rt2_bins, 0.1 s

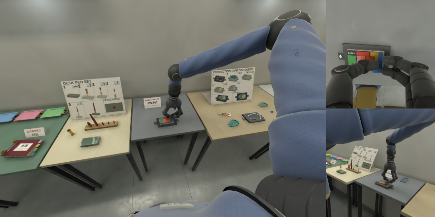R 674 -215 828, 0 0 -100, -5 -100 0, 5, tips 0 -15 159, 15 12 160, -15 12 161. Camera 137 -24 1444, 71 -16 -68, -22 -98 0

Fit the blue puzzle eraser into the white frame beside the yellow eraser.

0 127 127 126 128 128 128 255 128 128 128 128 128 128 128 128 128
